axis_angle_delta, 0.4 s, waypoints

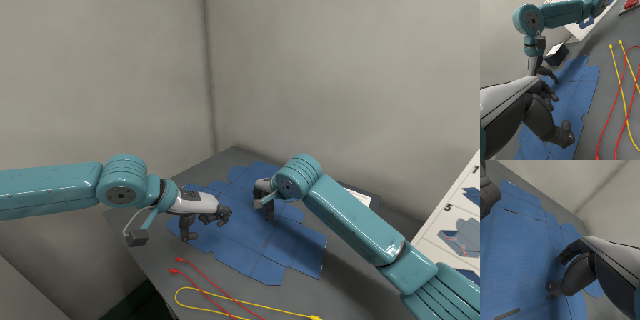R 625 -2 829, 1 0 -100, 91 42 1, 49, tips 16 19 124, 21 81 125, 4 84 125. L 503 125 866, 6 -8 -99, -56 82 -10, 29, tips 16 -16 109, 16 -78 110, 6 -44 74. Base. Head 8 31. Camera 220 12 1243, 85 11 -52, 13 -99 0

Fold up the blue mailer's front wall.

right position: 0.0 0.0 -1.1; rotation: -0.16 0.99 0.00 0.5; gripper: 6.2; thumb: 0.0 -1.0 0.0; index: 0.0 0.4 0.0; middle: 0.0 0.1 0.1
left position: 0.0 0.0 0.0; gripper: 3.1; thumb: 0.0 0.2 -0.1; index: 0.0 -0.1 -0.1; middle: 0.0 0.0 0.0
base: 0.0 0.0 0.0
